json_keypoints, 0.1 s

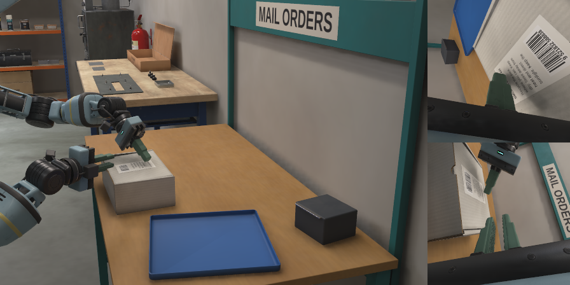R 515 -133 966, 79 60 -10, 12 1 99, 14. L 643 0 919, 38 -66 -64, -32 56 -76, 0. Base. Camera 394 -1445 1421, 30 91 -30, 95 -31 -1
{"right": {"points": [419.8, -205.7, 977.2, 512.7, -133.4, 948.6, 516.7, -133.1, 982.5]}, "left": {"points": [596.7, 79.0, 996.6, 639.4, 5.1, 911.6, 645.9, -6.0, 926.9]}, "base": [0.0, 0.0, 0.000]}

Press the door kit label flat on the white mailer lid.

{"right": {"points": [415.8, -234.5, 988.5, 509.0, -162.2, 960.5, 512.8, -161.9, 994.4]}, "left": {"points": [574.9, 79.1, 995.3, 617.3, 5.7, 909.7, 624.2, -6.2, 926.0]}, "base": [0.0, -0.1, 0.000]}
